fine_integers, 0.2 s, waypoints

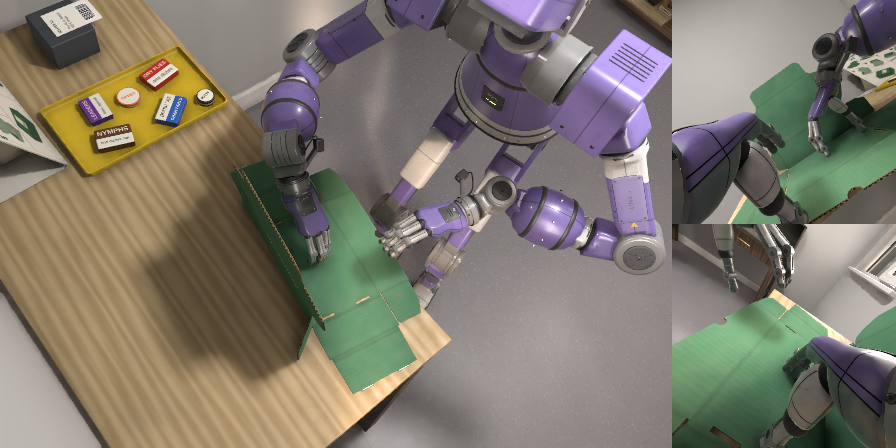R 465 -117 17, 1 1 -100, 31 95 1, 83, tips 16 -3 125, 21 96 126, 4 95 125, -13 97 122. L 374 38 68, 61 -26 -74, -69 29 -67, 83, tips 15 2 124, 21 -96 125, 4 -96 125, -13 -97 122. Base. Camera 1014 217 1201, -45 -23 -87, -64 76 13
46541,-11690,1663,4861,30928,163,8326,1566,-272,12485,2104,9636,12557,425,9472,12510,-1266,9655,12169,37391,3843,6848,-14483,21798,-8381,8349,1485,233,12426,2071,-9618,12526,408,-9616,12519,-1281,-9679,12159,0,0,0

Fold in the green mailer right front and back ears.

46454,-11842,576,4868,31033,10,8374,1366,-69,12392,2099,9563,12555,325,9920,12627,-1269,9639,12170,37590,3746,6374,-14402,21797,-8429,8329,1488,230,12429,2069,-9618,12525,408,-9576,12515,-1290,-9731,12162,8,-2,3
